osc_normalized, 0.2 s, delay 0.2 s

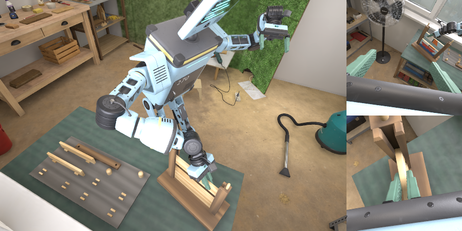R 568 -375 201, 54 2 -84, 4 -100 0, 11. L 420 243 526, 54 -69 -48, -77 -64 5, 110. Base. Camera 688 -727 930, -49 51 -71, 70 71 3

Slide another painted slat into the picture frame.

[0.001, -0.002, -0.071, 0.000, 0.000, 0.000, 1.00, 0.000, 0.000, 0.000, 0.000, 0.000, 0.000, -1.00, 0.000, 0.000, 0.000]
